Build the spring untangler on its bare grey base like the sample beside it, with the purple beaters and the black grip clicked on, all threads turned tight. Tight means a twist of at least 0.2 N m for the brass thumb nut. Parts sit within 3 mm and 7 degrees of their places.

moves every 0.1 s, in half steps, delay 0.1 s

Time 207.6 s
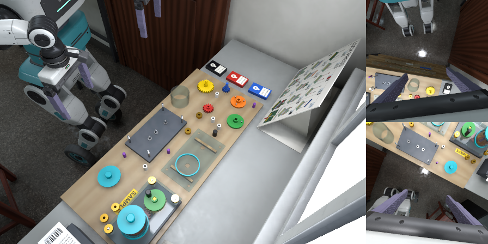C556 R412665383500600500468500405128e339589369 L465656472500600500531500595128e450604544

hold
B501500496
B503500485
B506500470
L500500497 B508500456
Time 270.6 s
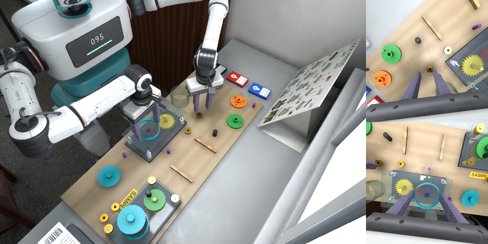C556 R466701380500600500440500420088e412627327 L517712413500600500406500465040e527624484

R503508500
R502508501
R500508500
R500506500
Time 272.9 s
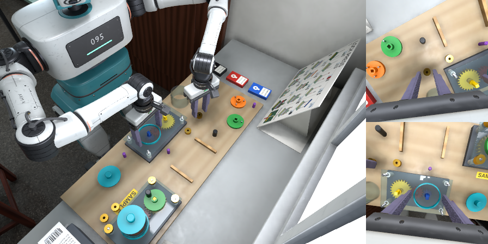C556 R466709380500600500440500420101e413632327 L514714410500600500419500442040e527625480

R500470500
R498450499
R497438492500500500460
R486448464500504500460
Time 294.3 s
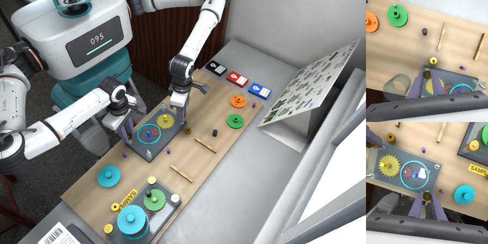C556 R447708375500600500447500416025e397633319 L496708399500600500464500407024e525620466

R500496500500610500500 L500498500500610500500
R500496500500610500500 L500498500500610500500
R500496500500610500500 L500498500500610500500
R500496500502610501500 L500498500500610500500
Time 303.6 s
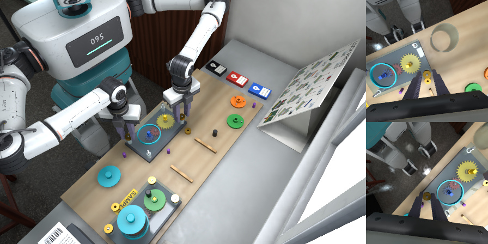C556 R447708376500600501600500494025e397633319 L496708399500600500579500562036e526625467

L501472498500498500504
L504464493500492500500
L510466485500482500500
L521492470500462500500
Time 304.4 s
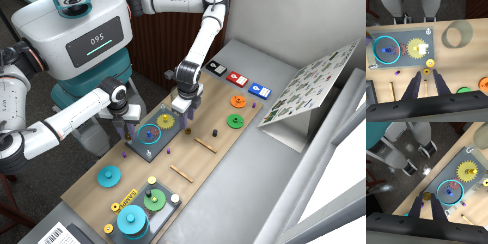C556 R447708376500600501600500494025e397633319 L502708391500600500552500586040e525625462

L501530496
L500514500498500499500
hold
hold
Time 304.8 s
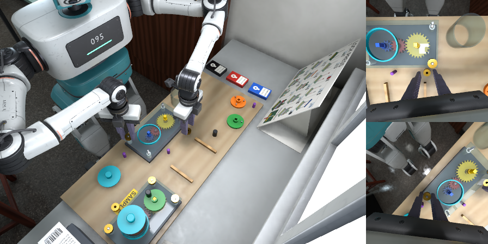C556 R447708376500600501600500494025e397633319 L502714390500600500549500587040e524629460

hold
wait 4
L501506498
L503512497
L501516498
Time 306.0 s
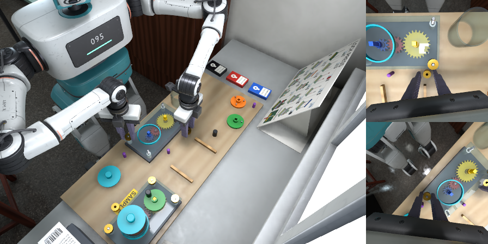C556 R447708376500600501600500494025e397633319 L503718390500600500549500587040e524631459

hold
hold
R500500500500500500500
hold
hold
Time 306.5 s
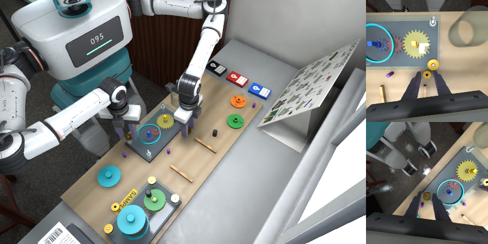C556 R447708375500600501600500493035e397633319 L503719390500600500549500587040e524631459

hold
hold
hold
R500496500 L501496498
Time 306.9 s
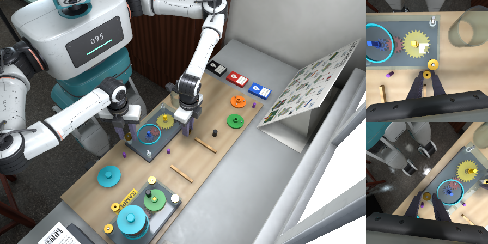C556 R447708375500600501600500493035e397633319 L503719390500600500549500587024e524631459

R500482500 L500484500
R500468494500498500504 L499468502500498500500
R498462472500486500500 L496442505500486500500
R497462446500474500500 L491422508500472500500
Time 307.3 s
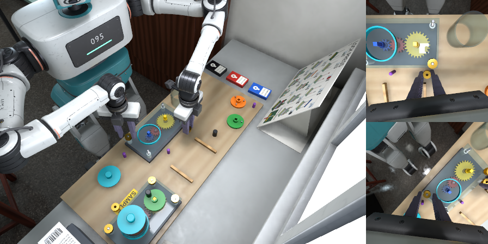C556 R447703374500600501600500495035e396631319 L503714390500600500547500588024e524629459

R495474418500462500500 L482426514500454500500
R494490401500452500500 L476440521502438501500
R495500394500448500500 L475456523502430501500e497466516
R495508394499446502500 L476468521500430500500e497472513
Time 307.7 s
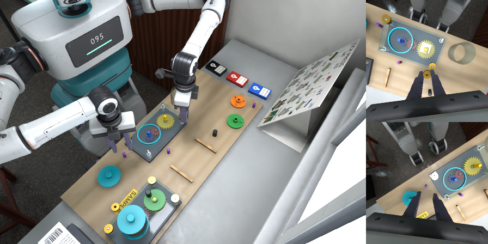C556 R445699355500600501596499526039e383630316 L499699394500600500510500600024e524621463

R495514394499446502500 L475478523500430500500e497476513
R495520394498448499500 L475482523502428501500
R495528397498450499500 L476486521502428501500
R494534401498450499500 L475490523500428500500
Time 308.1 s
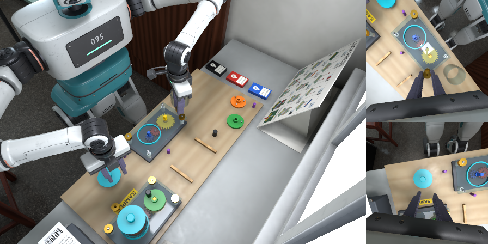C556 R444702332500600501579499562039e372633314 L493694399500600500456500590024e524615466

R495538415498458499500 L476492524500430500500
R497542434498468499500 L476494521499430502500e497482513
R500536460497480500500 L476498521499428502500e495482509
R500528484497490500500 L476500524502428501500e496484507
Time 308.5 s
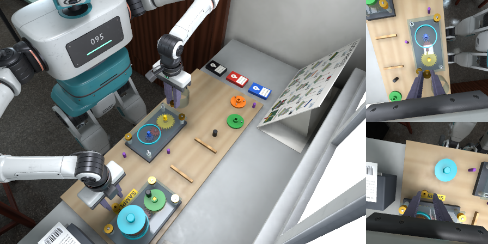C556 R443711315500600501558499581039e368636314 L488692404500600500416501554024e523612469

R501514496498496499500 L476502524502430501500e495484506
L475504523500430500500
L475508523500430500500
L476512521500430500500
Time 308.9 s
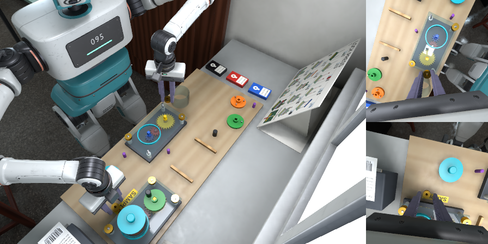C556 R443714314500600501556500583039e368638314 L482693409500600500400500503024e522608470

L477518520500432500500
L478524518500438500500
L484532515500456500500
L492536509500474500500e501506490
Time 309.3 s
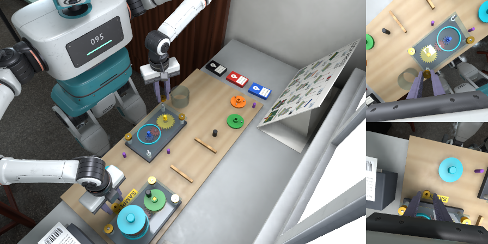C556 R443714314500600500556500583039e368638314 L477698414500600500410500456024e521607470

L496528505e501504490
L500516500
L500510500500500500500
L500508500
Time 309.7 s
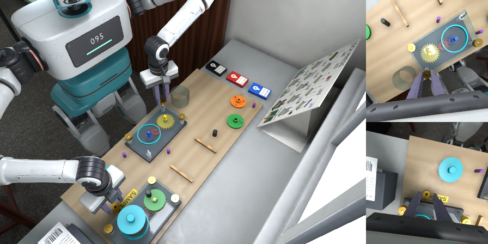C556 R443714314500600500556500583039e368637314 L477703415500600500414500449024e522608468

L500508500
L500506500
L500504500
hold
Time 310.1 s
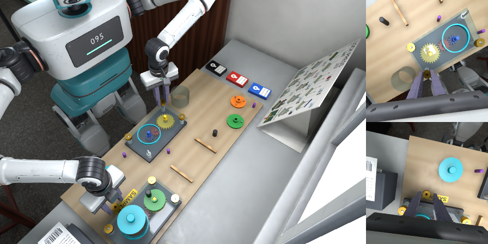C556 R443714314500600501556500583039e368638314 L476705415500600500414500449024e522609467

hold
hold
R500512500500486500500
R498524499500474500500
R498526499500480500500
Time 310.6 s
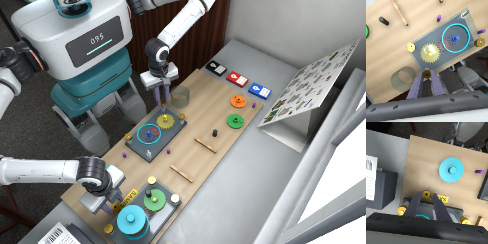C556 R443715314500600500552500585039e368638314 L476705415500600500414500449024e522609467

R498518499500492500473
R500510500
hold
hold
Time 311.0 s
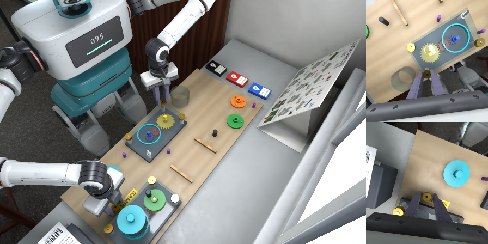C556 R443719313500600501544500590039e369640314 L476705415500600500414500449024e522609467

hold
hold
R500496500
R502482501
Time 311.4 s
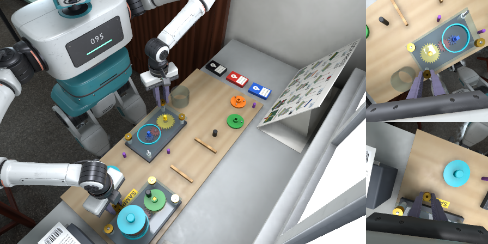C556 R443719313500600501544500590025e369640314 L476705415500600500414500449024e522609467

R503466505500492500500
R510450522500468500500
R518440540500444500500
R524444548499432502500
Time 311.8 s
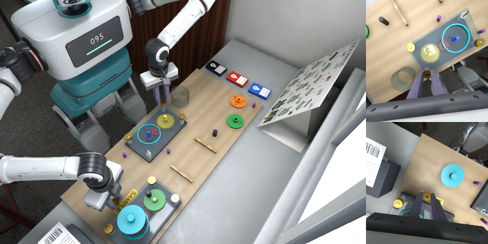C556 R444710317500600500528500596025e369637314 L476705415500600500414500449024e522609467

R527458551500426503500e536478502
R526468552502426501500e537480503
R526472552501426498500
R526476552501426498500
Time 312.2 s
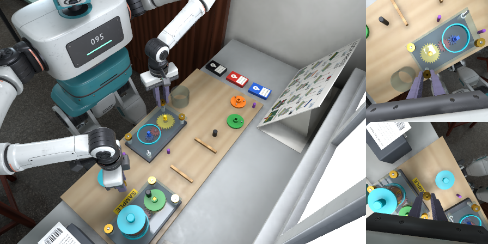C556 R450701328499600500473500596025e376633314 L476705415500600500414500449024e522610467

R526480552500424500500
R526484552502424501500
R526486552502426501500
R526488552500426500500
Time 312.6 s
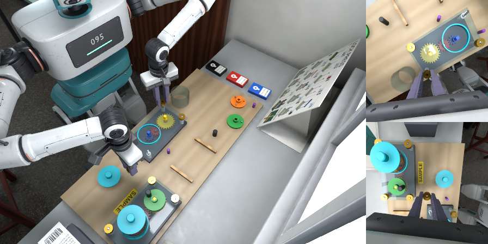C556 R456697340499600500424499565025e384631316 L476705415500600500414500449024e522610467

R526490552501426498500
R526494552501426498500e543494514
R526500552500426500500e545496516
R526506549500428500500e542500516
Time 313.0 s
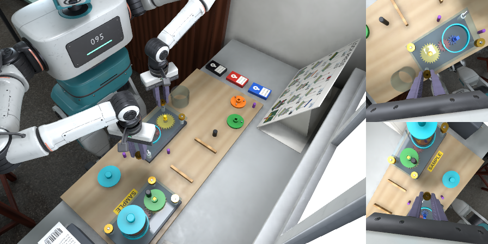C556 R462695351500600500401500513025e394630318 L476705415500600500414500449024e522610467

R523514544501434498500
R515528532501454498500
R508536518500474500500
R505528507500488500500
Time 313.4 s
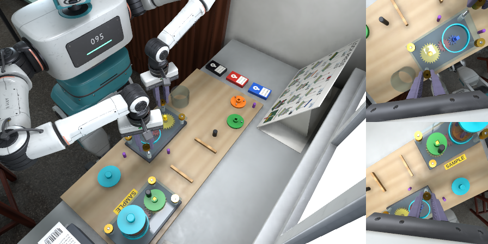C556 R466700360500600500404500471025e402632321 L476705415500600500414500449024e522609467

R502516501
R500510500
R500508500
R500508500
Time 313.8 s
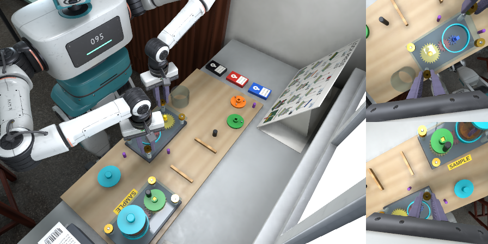C556 R467704360500600500405500468025e403634321 L476705415500600500414500449024e522609467

R500508500
hold
hold
hold
R500506500 L500506500
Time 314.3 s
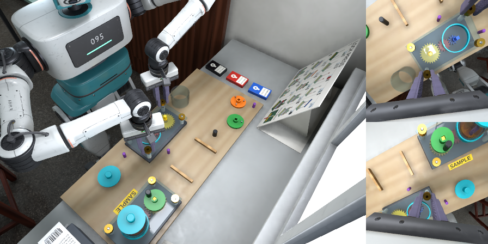C556 R467705360500600500405500468025e403635321 L476705415500600500414500449024e522609467

R500512500 L500512500
R500512500 L500512500
R500508500500508500500 L500508500500506500500
R500504500500546500500 L500504500500546500500
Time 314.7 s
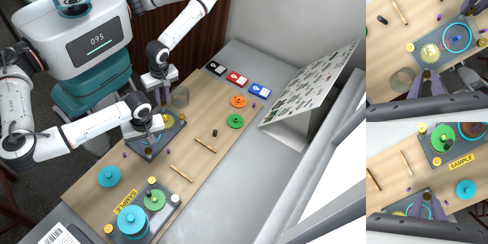C556 R467707360500600500405500469025e403636321 L476707414500600500414500450024e522611467

R500502500500586500500 L500502500500588500500e502506501
R500502500500604500500 L500502500500606500500
R500502500500608500500 L500502500500608500500
R500502500500608500500e500496500 L500502500500608500500e503508500
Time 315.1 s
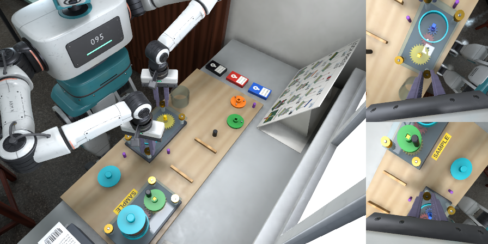C556 R467707360500600500405500532025e403637321 L476707414500600500401500512024e523612467

R500502500500606500500 L500502500500610500500
R500502500500606500500 L500502500500610500500
R500502500500608500500 L502502501500608500500e500506500
R500502500500608500500 L502502501500608500500
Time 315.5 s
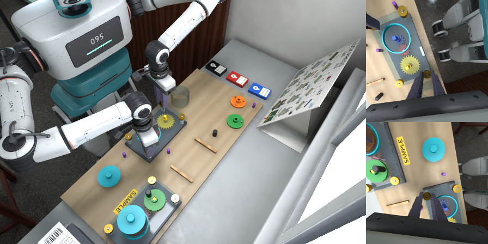C556 R467707360500600500459500591025e403636321 L476707414500600500442500582024e523614467

R500502500500608500500 L502502501500608500500
R500502500500608500500 L500502500500608500500e500504497
R500502500500608500500 L500502500500610500500
R500502500500608500500 L501502498500610500500
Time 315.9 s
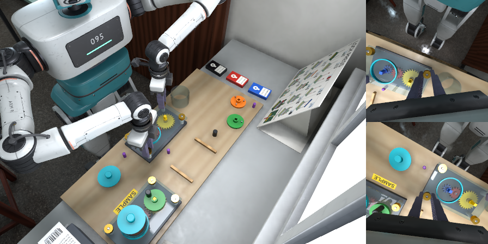C556 R467707360500600501540499592025e402637321 L476707415500600500521500598024e524615467

R500502500500608500500e502496501 L501502498500608500500e500508497
R500502500500606500500 L501502498500608500500
R500502500500606500500 L501502498500608500500
R500502500500608500500 L501502498500608500500e500504497
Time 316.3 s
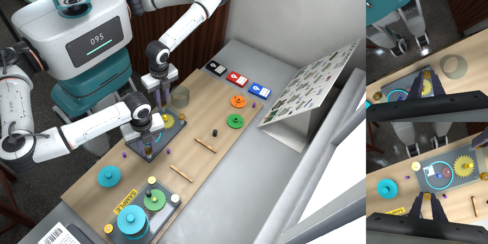C556 R467707360500600500594500533025e402637321 L476707415500600500587500550024e524617468

R500502500500608500500 L501502498500608500500
R500502500500608500500 L501502498498608499500
R500502500500600500510 L501502498498602499510e500502500
R500502500500562500508 L500502500500562500509
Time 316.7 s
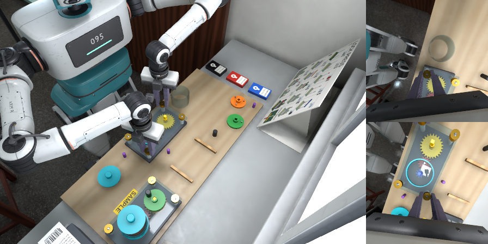C556 R467707360500600500589500454025e402637321 L476707415500600500595500470024e525618468

L500502500500520500500
hold
R502500501500492500500 L500500500498492499500
R500500500500454500500 L500500500500454500500
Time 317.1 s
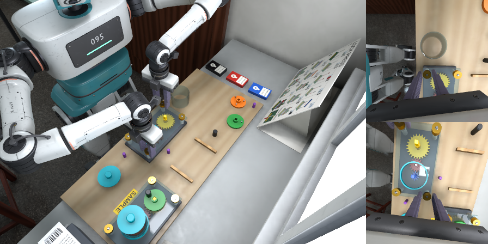C556 R467708360500600500579500439033e402638321 L476708415500600500589500454033e525618468

R500500500500412500500 L501500498500412500500
R500500500500392500500 L500500497500392500500e497494495
R500500500500390500500 L498500499500390500500
R500500500500390500500 L500500500500390500500e498492499
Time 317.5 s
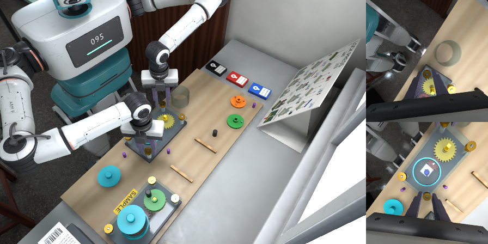C556 R467708360500600500600500501033e402638321 L476708414500600500598500518033e524618468

R500500500500390500500 L502500501500390500500
R500500500500390500500 L500500500500390500500
R500500500500390500500e502492501 L499500502500390500500e499490502
R500500500500390500500 L500500500500390500500
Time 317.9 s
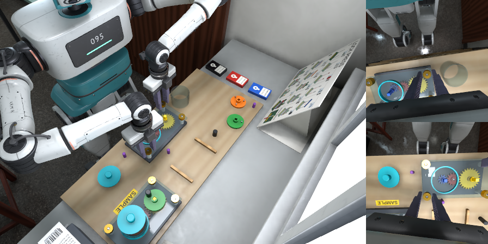C556 R467708360500600500566500575033e403638321 L476708414500600500552500586033e524617467

R500498500500390500500 L500500500500390500500
R500500500500390500500 L500500500499390502500e497496500
R500500500500390500500 L500500500499390502500
R500500500500390500500 L500500500500390500500
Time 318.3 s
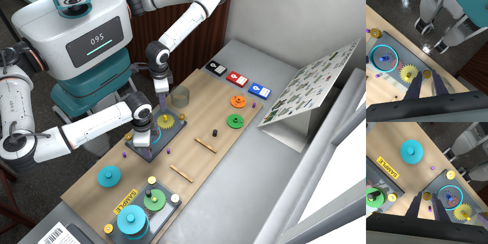C556 R467708360500600500487500599033e403636321 L476708415500600500470500595033e524615467

R500500500500390500500 L500500500500390500500e495490496
R500500500500390500500 L500500500500390500500
R500500500500390500500 L500500500500390500500
R501500498500390500500 L500500500500390500500e495492496
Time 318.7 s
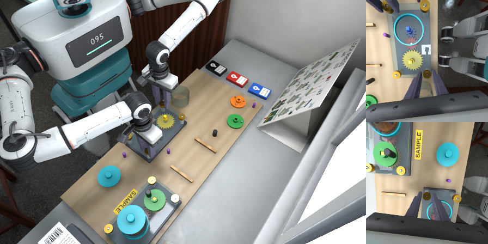C556 R467708360500600500417500556033e403637321 L476708415500600500409500541033e523613467

R501500498502390501500 L500500500500390500500
R500500500500390500500 L500500500500390500500
R499500502500390500500 L500500500500390500500e497488500
R500500500500390500500 L500500500500390500500
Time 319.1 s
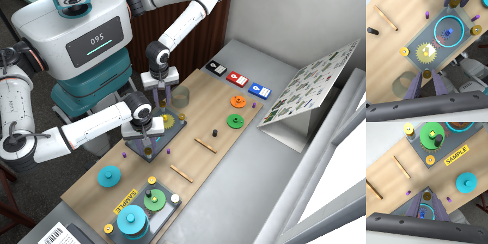C556 R467708360500600500403500475033e403637321 L477708415500600500409500459033e523612467

R501500498500390500500 L500500500500390500500
R500500500500390500500e501492498 L500500500500390500500
R500500500500390500500 L500500500500390500500
R500500500500390500500 L500500500500390500500e493482496
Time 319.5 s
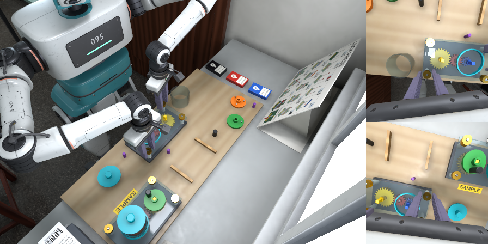C556 R467708360500600500454500411033e403636321 L477708415500600500470500405033e522610466

R500502500500398500480 L500500500500398500480
R500500500500436500500 L500500500501436498500
hold
L500500500500496500500
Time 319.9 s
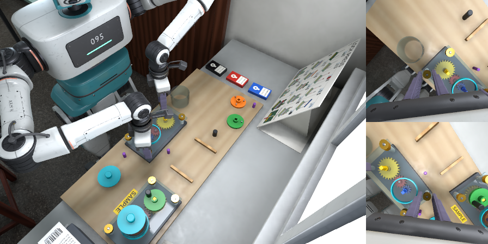C556 R467708360500600500512500401033e402636321 L476708415500600500529500404027e521607466

hold
hold
hold
hold
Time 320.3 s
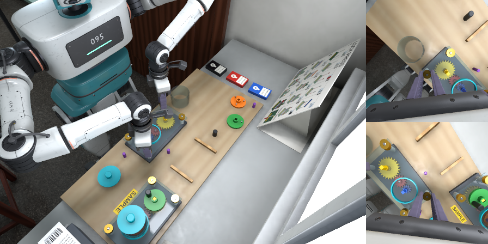C556 R467708360500600500512500401025e403636321 L476708415500600500530500405024e521607465

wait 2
R500500500500546500500 L500500500500548500500
R500500500500594500500 L500500500500594500500
R500500500500608500500 L500500500500608500500
R500500500500608500500 L500500500500610500500e503508503
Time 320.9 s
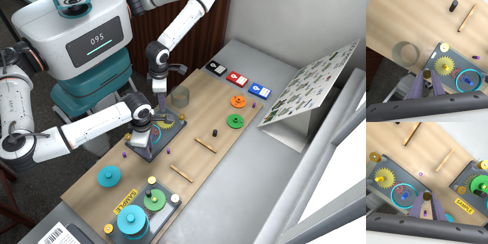C556 R467708360500600500477500403025e403636321 L476708415500600500495500400024e521609466

R500500500500610500500 L500500500500612500500
R500500500500610500500 L500500500500610500500
R500500500499610502500e502494501 L500500500500610500500e503506503
R500500500500610500500 L500500500500610500500
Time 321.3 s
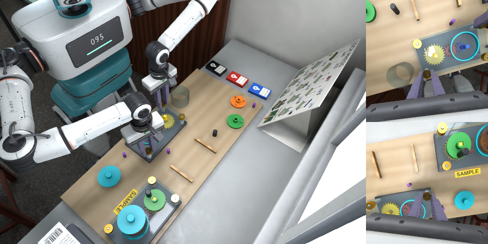C556 R467708360500600500412500452025e403637321 L476708414500600500422500438024e522611466

R500500500500610500500 L500500500500610500500
R500500500500612500500 L500500500500610500500e502506501
R500500500500612500500 L500500500500610500500
R500500500500610500500 L500500500500610500500
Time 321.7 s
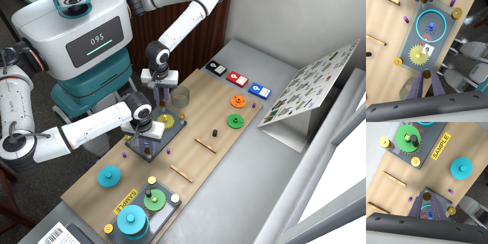C556 R467708360500600500406500534025e403637321 L476708414500600500401500517024e523613467

R500500500500610500500 L500500500500610500500e503504503
R500500500500610500500 L500500500500612500500
R500500500500610500500e503494500 L500500500501612498500
R500500500500610500500 L500500500500610500500
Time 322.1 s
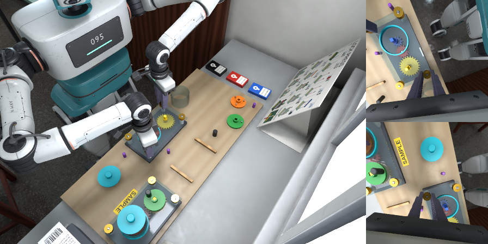C556 R467708360500600500463500593025e403637321 L476708415500600500448500585024e523614467

R500500500500610500500 L500500500500610500500e503502503
R502500501500610500500 L500500500500610500500
R500500500500610500500 L500500500500610500500
R500500500500610500500 L500500500500610500500e502502501
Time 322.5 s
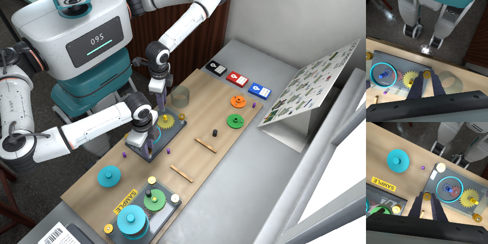C556 R467708360500600500545500589025e403636321 L476708415500600500529500596024e524616467

R500500500500610500500 L500500500500610500500
R500500500500610500500 L500500500500610500500
R500500500500610500500 L500500500500610500500
R500500500500612500500 L500500500500610500500e500500500
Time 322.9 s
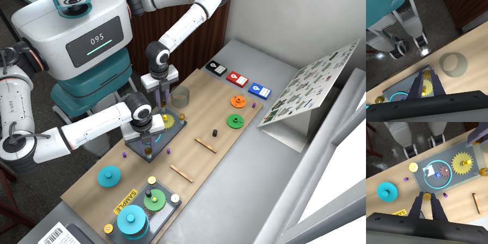C556 R467708360500600500597500526025e402637321 L476708415500600500591500542024e524617468

R500500500500612500500 L500500500500610500500
R500500500500602500510 L500500500500602500510
R500500500500562500508 L500500500500564500509
R500500500500522500500 L500500500500522500500
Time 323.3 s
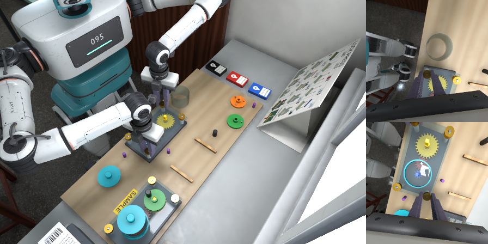C556 R467708360500600500584500446025e402638321 L476708415500600500593500462024e525618468

hold
hold
hold
R500500500500492500500 L500500500500492500500
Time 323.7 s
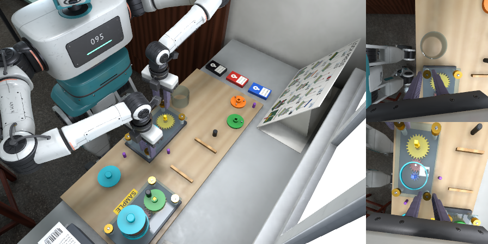C556 R467708360500600500579500438033e402638321 L476708415500600500588500453033e525619468

R500500500500452500500 L500500500500454500500e498492499
R500500500500410500500 L500500500500412500500
R500500500500394500500 L500500500500394500500
R500500500500390500500 L500500500500390500500e497496497
